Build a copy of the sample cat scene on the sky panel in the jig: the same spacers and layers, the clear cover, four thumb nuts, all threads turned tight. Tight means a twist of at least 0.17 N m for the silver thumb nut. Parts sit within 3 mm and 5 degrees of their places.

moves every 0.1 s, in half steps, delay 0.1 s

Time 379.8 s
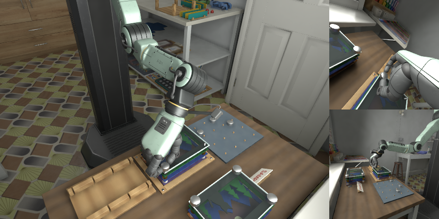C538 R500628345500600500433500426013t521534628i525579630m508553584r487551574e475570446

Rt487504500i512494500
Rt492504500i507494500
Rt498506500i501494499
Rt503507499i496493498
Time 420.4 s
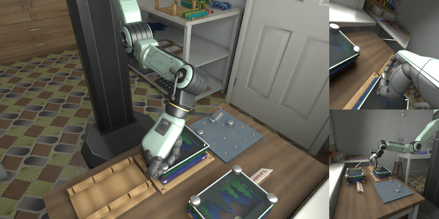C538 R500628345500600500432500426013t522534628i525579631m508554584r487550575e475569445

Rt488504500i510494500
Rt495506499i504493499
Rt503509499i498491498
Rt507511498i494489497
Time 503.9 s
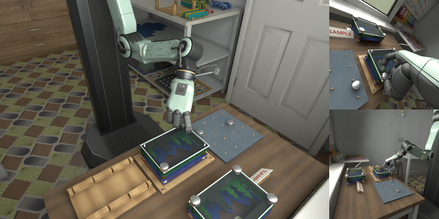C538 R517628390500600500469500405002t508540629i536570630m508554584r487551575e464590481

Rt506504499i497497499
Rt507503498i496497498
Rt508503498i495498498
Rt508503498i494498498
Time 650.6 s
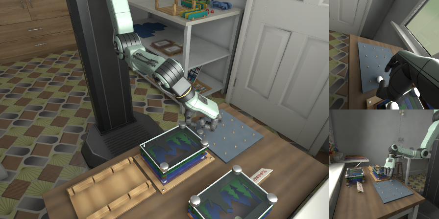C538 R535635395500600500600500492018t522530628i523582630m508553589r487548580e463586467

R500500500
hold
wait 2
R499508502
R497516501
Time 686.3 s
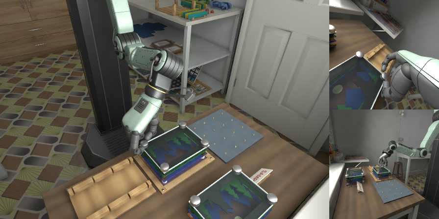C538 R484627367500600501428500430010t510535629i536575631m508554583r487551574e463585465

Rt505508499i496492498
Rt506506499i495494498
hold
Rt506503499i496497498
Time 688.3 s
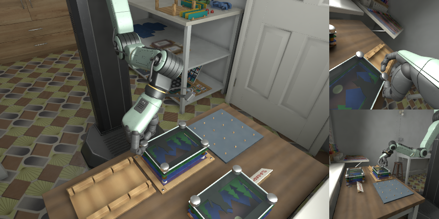C538 R484627367500600501428500430008t508537629i538574631m508554583r487551574e463585465

Rt505507499i495492498
Rt505505499i496495499
Rt505503499
Rt506503499i495497498
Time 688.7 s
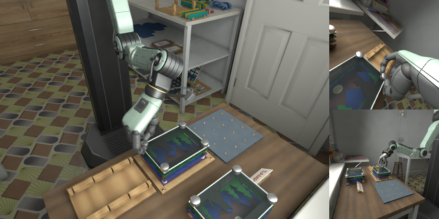C538 R484627366500600500428500430002t509541629i536570631m508554583r487551574e463585465

Rt508503498i495497497
Rt508503498i494497497
Rt509503497i494497497
Rt508504497i494496497
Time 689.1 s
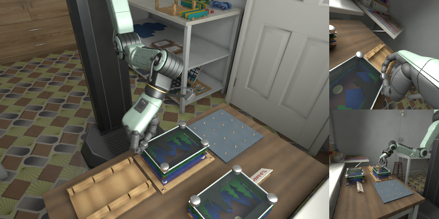C538 R484627366500600500428500430006t514538629i532573631m508554583r487551574e463585465

Rt507505497i495495497
Rt505505498
Rt502499500i498500500
Rt501497500i500504500
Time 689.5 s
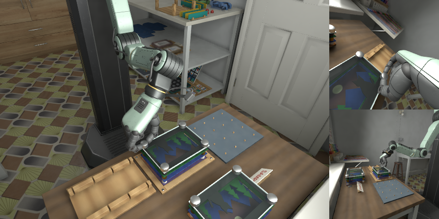C538 R484627367500600500428500430009t522536629i524575631m508554583r487551574e463585465

hold
Rt496499499i505502499
Rt490501500i509499500
Rt486502500i512496500
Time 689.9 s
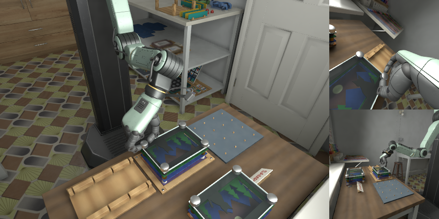C538 R484627367500600501428500430013t522534629i525579631m508554583r487551574e463585465

Rt488504500i510495500
Rt495505499i505494499
Rt502507499i499493498
Rt505508499i495492498
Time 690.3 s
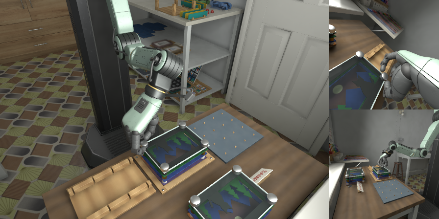C538 R484627367500600501428500430007t507538628i538574631m508554583r487551574e463585465

Rt506505500
hold
R500502500t506503499i496497498
Rt507503498i495497498
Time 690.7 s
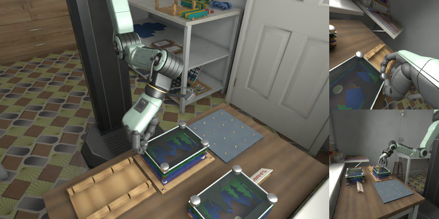C538 R484627367500600500428500430002t510541629i536570631m508554583r487551574e463585465

Rt508502498i494497498
Rt508503498i494497498
Rt508504498i494496498
Rt508504498
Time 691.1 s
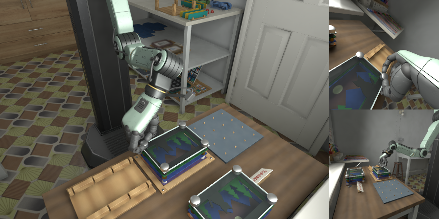C538 R484627366500600500428500430007t515538629i530574631m508554583r487551574e463585465

Ri497495497
Rt503499500i497500499
Rt502498499i499503499
Rt501497500i500504500
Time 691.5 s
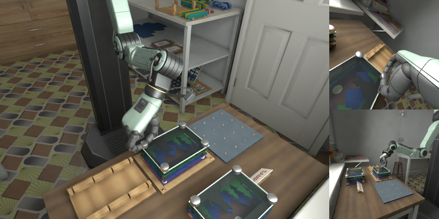C538 R484627367500600500428500430009t521536629i524575631m508554583r487551574e463585465

Rt499498500i503503500
Rt492500500i507500500
Rt487502500i511497500
Rt487504500i512494500
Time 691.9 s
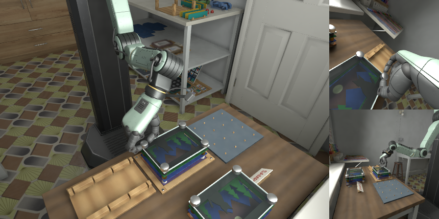C538 R484628367500600501428500430014t520534629i527579631m508554583r487551574e463585465

Rt492504500i507494500
Rt499506499i501493499
Rt504507499i496493498
Rt505508499i495493498
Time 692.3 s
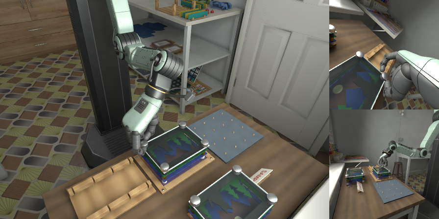C538 R484628367500600501428500430005t507539629i538572631m508554583r487551574e463585465

Rt505504499i496496498
Rt506503499
Rt507503499i496497498
Rt508503499i495497498
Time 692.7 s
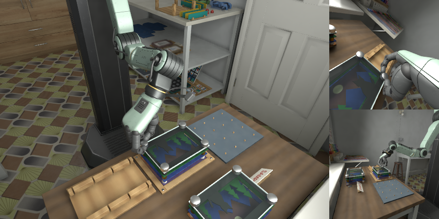C538 R484627366500600500428500430002t510540629i535570631m508554583r487551574e463585465

Rt508503498i494497498
Rt509503497i494497497
Rt508504497i494496497
Rt508505497
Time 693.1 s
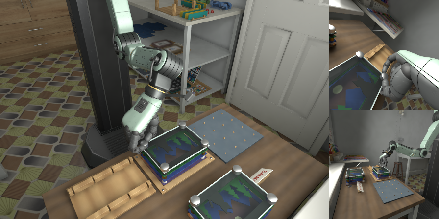C538 R484627366500600500428500430007t516537629i529574631m508554583r487551574e463585465

Rt506505498i498494498
Rt502498500i499501500
Rt501497500i500504500
Rt499498499
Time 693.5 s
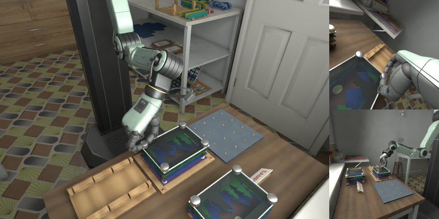C538 R484628367500600500428500430010t522536629i524575631m508554583r487551574e463585465

Rt495499500i505502500
Rt489501500i510498500
Rt487503500i513495499
Rt490504500i509494499
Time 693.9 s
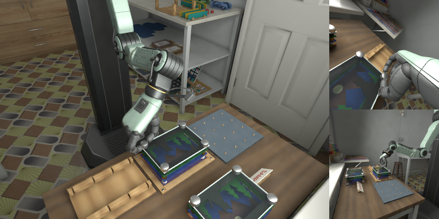C538 R484628367500600501428500430013t517534629i530579631m508554583r487551574e463585465

Rt496505500i503494499
Rt502507499i497493499
Rt505508499i495493499
Rt506505499i496495499
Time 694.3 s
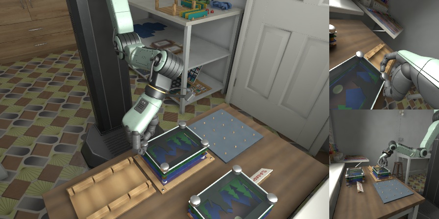C538 R484628366500600501428500430003t508540629i537571630m508554583r487551574e463585465

hold
Rt506503499i496497498
Rt507503498i495497497
Rt508503498i494498498
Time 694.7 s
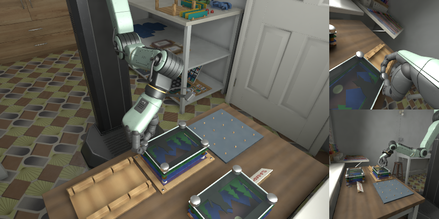C538 R484627367500600500428500430003t511540629i535570631m508554583r487551574e463585465

Rt508503497i494497497
Rt509504498i495496498
Rt508504498i496495498
Ri497495498
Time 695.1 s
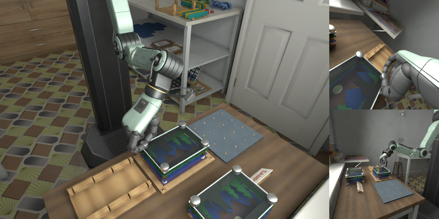C538 R484628367500600500428500430008t518537629i527575631m508554583r487551574e463585465

Rt503499499i498500499
Rt502498499i499503499
Rt501497499i500504499
R500500500t497498500i503503500
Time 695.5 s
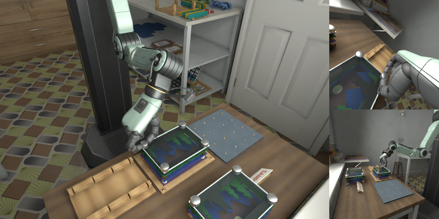C538 R484628367500600500428500430011t522535629i524576631m508554583r487551574e463585465

Rt491500500i509500500
Rt487502500i513496500
Rt487504500i511494500
Rt493505500i505494500
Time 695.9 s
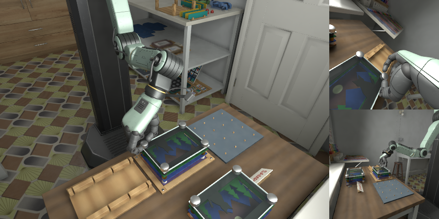C538 R484628367500600501428500430012t514534628i533578631m508554583r487551574e463585465

Rt500507500i499493499
Rt505508499i496493498
Rt506506499i495494498
Rt505504499
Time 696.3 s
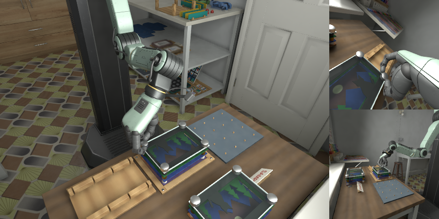C538 R484628367500600501428500430002t509541629i536570630m508554583r487551574e463585465

Rt506503499
Rt507503498i496497498
Rt508503498i495497498
Rt509503498i494497498
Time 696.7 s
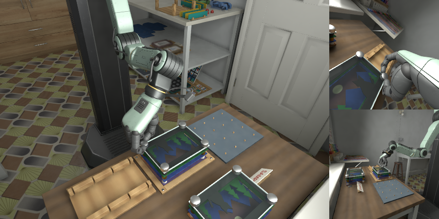C538 R484627367500600500428500430004t511540629i534571631m508554583r487551574e463585465

Rt509504498i494497498
Rt508504498i494496498
Rt507505497i496495497
Rt503499499i497500499
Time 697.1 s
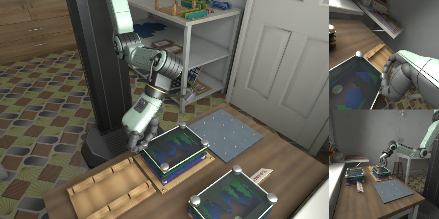C538 R484627367500600500428500430008t519537629i526575632m508554583r487551574e463585465

Rt502498499i499502499
Rt501497500i500504500
Rt499498500i502503500
Rt494499500i507501500
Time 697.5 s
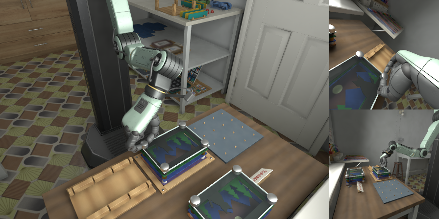C538 R484628367500600500428500430012t522534628i523577631m508554583r487551574e463585465

Rt488502500i511497500
Rt487504500i512495500
Rt491505500i508494500
Rt498506500i502494499
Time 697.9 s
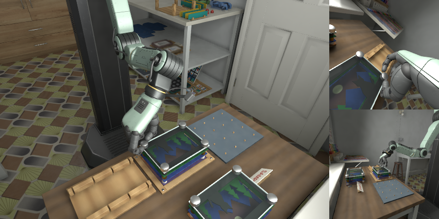C538 R484628367500600501428500430011t511535629i535576631m508554583r487551574e463585465

Rt503507499i497493498
Rt505507499i495493498
Rt505505499
Rt505503499
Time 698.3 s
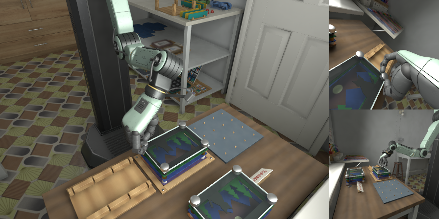C538 R484628367500600501428500430002t509541629i536570630m508554583r487551574e463585465

Rt507503498i496497498
Rt508502498i495497498
Rt509502498i494498498
Rt509503498i494497498
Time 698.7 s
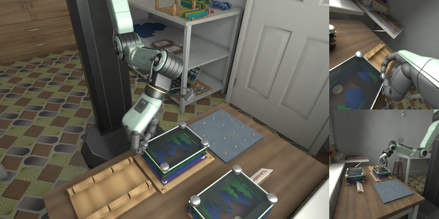C538 R484627366500600500428500430004t512539629i533571631m508554583r487551574e463585465

Rt508504498i494497498
Rt507504497i495495497
Rt506505497i497495497
Rt503499499i498501499
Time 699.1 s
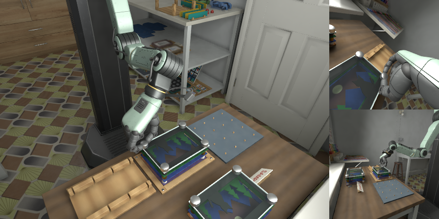C538 R484627367500600500428500430008t520537629i525575631m508554583r487551574e463585465

Rt502497500i500504500
Rt500497500i501504500
Rt496499500i505502500
Rt490501500i509499500
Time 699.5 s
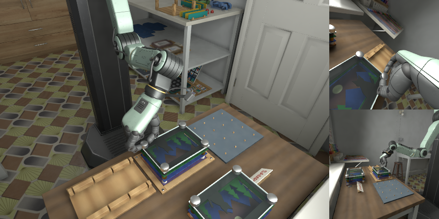C538 R484628367500600500428500430013t523534629i524578631m508554583r487551574e463585465

Rt486503500i512496500
Rt488504500i510494500
Rt495505499i504494499
Rt501507499i498493498
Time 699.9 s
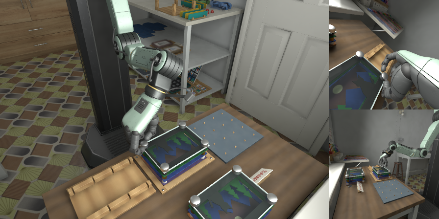C538 R484628367500600501428500430009t509536629i537575631m508554583r487551574e463585465

Rt505508499i495492498
Rt506505500
Ri497496499
R500502500t506503499i496497498
